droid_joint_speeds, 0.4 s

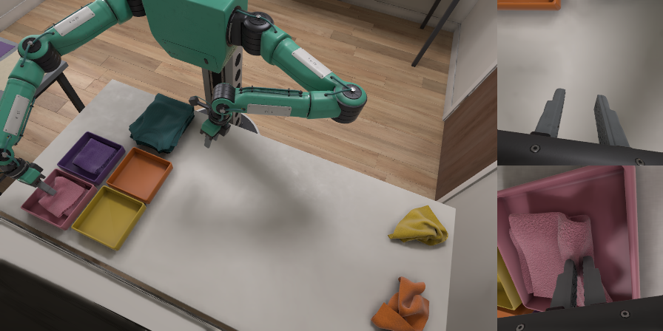R joints 82 26 -101 42 -59 69 -171, 789 -243 43, 1 41 -91, -1 -91 -41, 8. L joints 87 68 -86 137 86 -77 -30, 426 234 183, 14 -20 -97, -98 14 -17, 35. Torso joints 605. Base. Camera 938 562 1049, -47 -17 -86, -40 92 4

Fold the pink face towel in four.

[0.24, -0.05, -0.17, 0.20, -0.23, 0.09, 0.36, 0.94, 0.00, 0.00, 0.00, 0.00, 0.00, 0.00, 0.00, 0.69, 0.000, 0.000, 0.000, 0.000]
